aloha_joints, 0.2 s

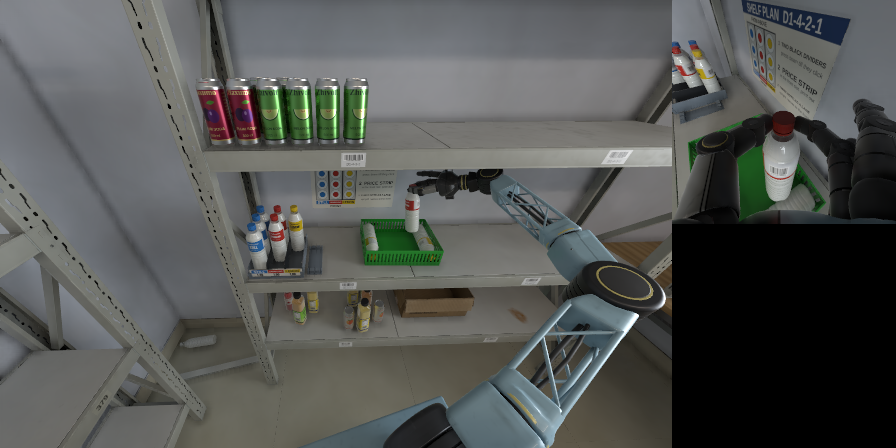R joints 81 76 94 72 -20 54 26, 827 -402 1218, 72 60 -35, 65 -76 1, 22, tips 0 -25 175, 30 98 175, 0 21 177, -30 103 173. Torso joints 481. Base. Head -15 34. Camera 26 179 1651, 80 -22 -56, -27 -96 0
[1.406, 1.323, 1.635, 1.260, -0.349, 0.949, 0.452, 0.15, 0.000, -0.025, 0.175, 0.030, 0.098, 0.175, 0.000, 0.021, 0.177, -0.030, 0.103, 0.173, 0.481, 0.000, 0.000, 0.000, -0.270, 0.595]

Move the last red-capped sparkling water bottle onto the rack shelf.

[1.436, 1.312, 1.663, 1.353, -0.343, 0.850, 0.510, 0.05, 0.000, 0.006, 0.162, 0.030, 0.098, 0.176, 0.000, -0.023, 0.153, -0.030, 0.108, 0.170, 0.481, 0.000, 0.000, 0.000, -0.270, 0.595]
